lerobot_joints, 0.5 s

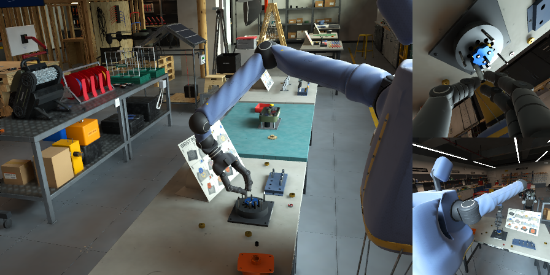R joints 106 32 -132 97 -77 45 -83, 610 -258 130, -65 4 -76, -54 -72 43, 1, tips 0 -12 177, 15 14 179, -15 8 177. Torso joints 778. Base. Camera 281 1134 871, 31 -89 -33, -95 -31 -5
{"j1.pos": 105.7, "j2.pos": 31.8, "j3.pos": -131.6, "j4.pos": 97.0, "j5.pos": -77.1, "j6.pos": 45.0, "j7.pos": -82.9, "grip.pos": 0, "thumb_x.pos": 0.0, "thumb_y.pos": -12.2, "thumb_z.pos": 176.8, "index_x.pos": 15.2, "index_y.pos": 13.7, "index_z.pos": 178.5, "middle_x.pos": -15.2, "middle_y.pos": 8.0, "middle_z.pos": 177.1, "t1.pos": 778.1, "forward.pos": 0.0, "left.pos": 0.0, "turn_left.pos": 0.0}

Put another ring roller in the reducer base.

{"j1.pos": 104.1, "j2.pos": 31.2, "j3.pos": -131.6, "j4.pos": 96.2, "j5.pos": -76.3, "j6.pos": 44.0, "j7.pos": -83.1, "grip.pos": 0, "thumb_x.pos": 0.0, "thumb_y.pos": -7.4, "thumb_z.pos": 174.5, "index_x.pos": 15.2, "index_y.pos": 7.2, "index_z.pos": 175.9, "middle_x.pos": -15.2, "middle_y.pos": 7.9, "middle_z.pos": 177.1, "t1.pos": 778.2, "forward.pos": 0.0, "left.pos": 0.1, "turn_left.pos": 0.0}
